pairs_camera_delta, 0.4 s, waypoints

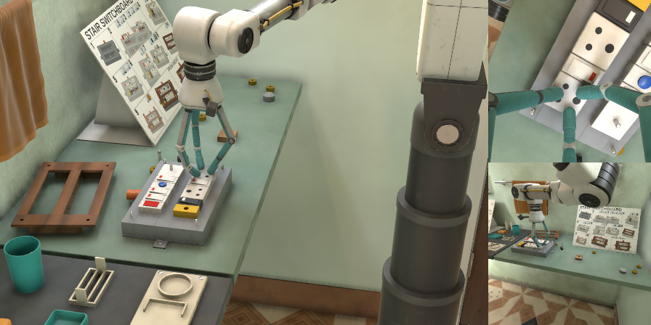R -82 13 1443, 0 87 50, -98 -11 19, 18, tips 0 -15 198, 13 7 198, -14 8 199. Base. Camera 779, -1 -87 -49

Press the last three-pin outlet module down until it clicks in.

position x=-1 y=-9 z=-1 rotation rx=+0.0 ry=+0.2 rz=-0.2 grip=+20 thumb thumb_x=+0 thumb_y=-8 thumb_z=+3 index index_x=+8 index_y=+4 index_z=+2 middle middle_x=-6 middle_y=+4 middle_z=+2 | base forward=+0 left=+0 turn_left=+0.0
